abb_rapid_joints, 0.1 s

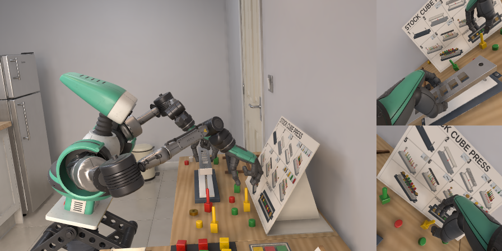R joints 126 58 -94 102 79 -72 42, 611 -218 104, 0 0 -100, 100 9 0, 32, tips 15 23 124, 24 70 125, 6 70 125, -10 40 66, -21 39 59. L joints 133 34 -91 118 80 -87 84, 484 20 116, -2 -1 -100, -100 1 2, 38, tips 15 -21 124, 23 -73 125, 6 -73 125, -10 -43 56, -22 -42 51. Torso joints 130. Base. Camera 468 -1352 544, -3 98 -21, 100 1 -7
T_ROB_R: MoveAbsJ [126.3,57.6,-93.7,102.3,79.1,-72.2,42.3], vmax, fine, tool0;
T_ROB_R: g_MoveTo 32.0;
T_ROB_R: Set_thumb [15.2,23.3,124.4];
T_ROB_R: Set_index [23.6,70.3,125.4];
T_ROB_R: Set_middle [6.0,70.2,125.3];
T_ROB_R: Set_ring [-10.0,40.5,65.9];
T_ROB_R: Set_little [-20.9,38.8,59.4];
T_ROB_L: MoveAbsJ [133.3,34.0,-91.2,117.8,80.3,-87.5,84.1], vmax, fine, tool0;
T_ROB_L: g_MoveTo 37.5;
T_ROB_L: Set_thumb [15.1,-20.6,124.4];
T_ROB_L: Set_index [22.9,-73.1,125.3];
T_ROB_L: Set_middle [6.0,-73.0,125.1];
T_ROB_L: Set_ring [-10.1,-43.0,55.8];
T_ROB_L: Set_little [-21.8,-41.6,50.6];
Set_torso [130.2];
Set_base [0.0,0.0,0.0];

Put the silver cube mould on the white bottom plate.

T_ROB_R: MoveAbsJ [126.3,57.7,-93.7,102.4,79.1,-72.2,42.4], vmax, fine, tool0;
T_ROB_R: g_MoveTo 32.4;
T_ROB_R: Set_thumb [15.3,22.8,124.6];
T_ROB_R: Set_index [23.7,70.2,125.0];
T_ROB_R: Set_middle [6.0,70.4,125.4];
T_ROB_R: Set_ring [-10.1,40.6,65.6];
T_ROB_R: Set_little [-20.6,38.8,59.1];
T_ROB_L: MoveAbsJ [132.9,34.0,-91.4,118.2,79.8,-87.4,84.5], vmax, fine, tool0;
T_ROB_L: g_MoveTo 22.8;
T_ROB_L: Set_thumb [19.1,-61.7,108.3];
T_ROB_L: Set_index [21.4,-50.5,118.5];
T_ROB_L: Set_middle [5.4,-52.6,117.2];
T_ROB_L: Set_ring [-10.4,-42.4,56.1];
T_ROB_L: Set_little [-21.4,-41.6,50.5];
